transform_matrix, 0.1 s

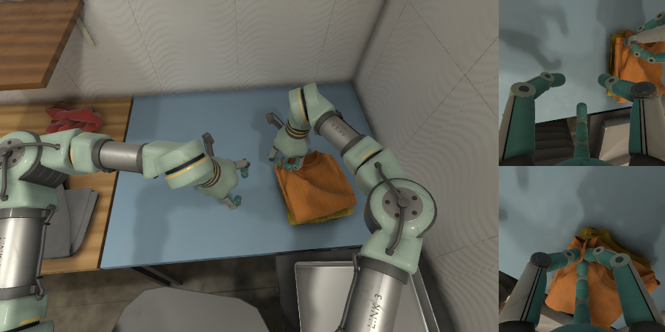R 615 -150 75, -3 10 -99, 32 -94 -10, 4, tips 0 -10 145, 8 6 144, -8 6 144. L 492 -26 140, 33 -25 -91, 68 -60 41, 54, tips 0 35 146, 31 -18 147, -30 -18 147. Base. Camera 199 -110 729, 51 8 -86, 14 -99 0
right matrix: 0.947 0.319 -0.032 0.615 0.320 -0.942 0.099 -0.150 0.002 -0.104 -0.995 0.075; gripper: 0.004; thumb: 0.000 -0.010 0.145; index: 0.008 0.006 0.144; middle: -0.008 0.006 0.144
left matrix: 0.652 0.681 0.333 0.492 0.758 -0.603 -0.249 -0.026 0.031 0.415 -0.909 0.140; gripper: 0.054; thumb: 0.000 0.035 0.146; index: 0.031 -0.018 0.147; middle: -0.030 -0.018 0.147
base: 0.000 0.000 0.000

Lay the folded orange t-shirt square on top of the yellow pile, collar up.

right matrix: 0.947 0.317 -0.044 0.613 0.321 -0.939 0.123 -0.148 -0.002 -0.131 -0.991 0.075; gripper: 0.007; thumb: 0.000 -0.018 0.147; index: 0.015 0.009 0.146; middle: -0.015 0.009 0.146
